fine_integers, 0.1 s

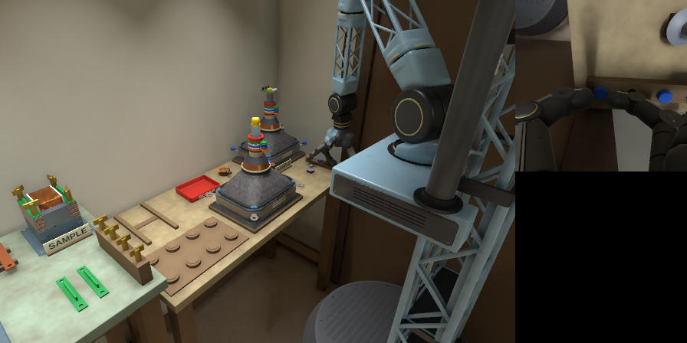R 442 -238 13, 1 -9 -100, 100 10 0, 14, tips 0 -21 158, 30 125 157, 0 17 161, -30 124 157. Camera -208 834 646, 64 -60 -48, -69 -73 -1
44216,-23773,1269,20652,22801,-956,1432,0,-2081,15804,3034,12493,15676,0,1681,16050,-3034,12392,15734

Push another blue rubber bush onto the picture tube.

44212,-23774,1272,20650,22803,-955,613,0,-1731,15804,3034,12526,15691,0,1074,16051,-3034,12423,15706
